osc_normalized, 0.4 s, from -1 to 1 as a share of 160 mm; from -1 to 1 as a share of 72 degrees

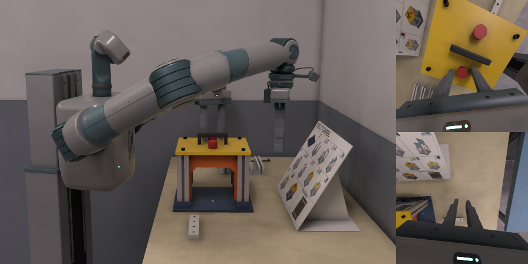R 647 -168 278, 0 1 -100, 2 -100 -1, 24. L 389 195 221, 0 0 -100, -74 -67 0, 55. Base. Camera 719 -1487 580, -22 96 -20, 97 22 0

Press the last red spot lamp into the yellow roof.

[0.000, 0.000, 0.000, 0.000, 0.000, 0.000, 0.62, -0.014, 0.022, 0.259, 0.000, 0.000, 0.000, 0.15, 0.000, 0.000, 0.000]
